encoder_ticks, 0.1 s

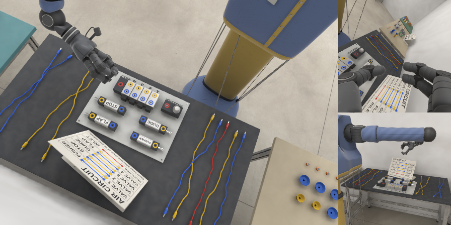R joints 99 73 -104 101 -46 52 85, 710 -358 477, -2 87 -50, 63 40 67, 39, tips 0 -34 163, 15 28 159, -15 28 159. Torso joints 922. Base. Camera 972 -28 1251, -32 -11 -94, -57 82 10
3173,2884,868,3195,1524,2642,3014,39,0,-34,163,15,28,159,-15,28,159,922,0,0,2048

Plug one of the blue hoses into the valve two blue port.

3130,2927,881,3183,1549,2627,3083,41,0,-33,159,15,30,160,-15,30,160,922,0,0,2048
